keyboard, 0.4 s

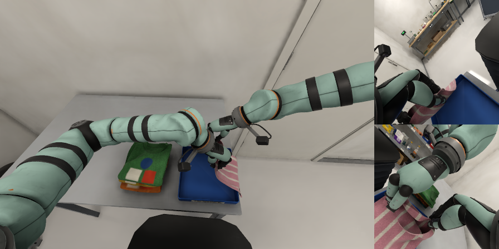R 88 408 271, -10 99 1, -98 -10 16, 0, tips 13 32 106, 17 42 105, 3 40 106. L 91 426 186, 0 100 0, -100 0 6, 0, tips 13 -30 106, 17 -44 106, 4 -41 106. Base. Camera 595, -1 77 64, 100 1 0

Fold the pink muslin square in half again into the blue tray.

R> a34 f26 w1 L> a35 f26 w1
